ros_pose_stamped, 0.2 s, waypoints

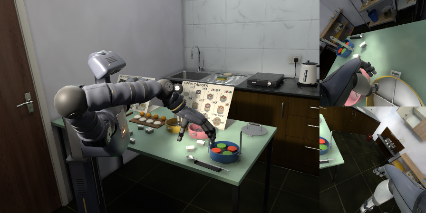R 462 -270 323, 0 0 -100, 100 0 0, 96, tips 15 -12 123, 21 106 124, 4 106 125, -13 107 122, -28 104 102. L 375 450 80, -4 16 -99, -24 96 16, 26, tips 15 -26 124, 23 -67 126, 6 -67 125, -10 -40 66, -22 -39 59. Base. Camera 440 -1147 764, -11 94 -33, 99 9 -7
right_pose: {position: {x: 0.4624, y: -0.2701, z: 0.3235}, orientation: {x: -0.707, y: -0.707, z: 0.000, w: 0.000}}
right_gripper: {position: 0.0960}
right_thumb: {thumb_x: 0.0149, thumb_y: -0.0120, thumb_z: 0.1231}
right_index: {index_x: 0.0211, index_y: 0.1057, index_z: 0.1242}
right_middle: {middle_x: 0.0040, middle_y: 0.1063, middle_z: 0.1253}
right_ring: {ring_x: -0.0125, ring_y: 0.1067, ring_z: 0.1216}
right_little: {little_x: -0.0281, little_y: 0.1044, little_z: 0.1022}
left_pose: {position: {x: 0.3753, y: 0.4500, z: 0.0796}, orientation: {x: 0.122, y: -0.989, z: -0.081, w: 0.012}}
left_gripper: {position: 0.0262}
left_thumb: {thumb_x: 0.0153, thumb_y: -0.0262, thumb_z: 0.1244}
left_index: {index_x: 0.0235, index_y: -0.0674, index_z: 0.1257}
left_middle: {middle_x: 0.0061, middle_y: -0.0674, middle_z: 0.1253}
left_ring: {ring_x: -0.0099, ring_y: -0.0403, ring_z: 0.0659}
left_little: {little_x: -0.0215, little_y: -0.0390, little_z: 0.0594}
base: {forward: 0.0000, left: 0.0000, turn_left: 0.000}

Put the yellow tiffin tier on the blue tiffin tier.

right_pose: {position: {x: 0.4629, y: -0.2703, z: 0.3237}, orientation: {x: -0.707, y: -0.707, z: 0.000, w: 0.000}}
left_pose: {position: {x: 0.3754, y: 0.4501, z: 0.0634}, orientation: {x: 0.124, y: -0.989, z: -0.075, w: 0.010}}
left_gripper: {position: 0.0264}
left_thumb: {thumb_x: 0.0154, thumb_y: -0.0258, thumb_z: 0.1244}
left_index: {index_x: 0.0235, index_y: -0.0676, index_z: 0.1258}
left_middle: {middle_x: 0.0061, middle_y: -0.0679, middle_z: 0.1253}
left_ring: {ring_x: -0.0099, ring_y: -0.0403, ring_z: 0.0656}
left_little: {little_x: -0.0213, little_y: -0.0390, little_z: 0.0595}
base: {forward: -0.0003, left: 0.0000, turn_left: 0.000}
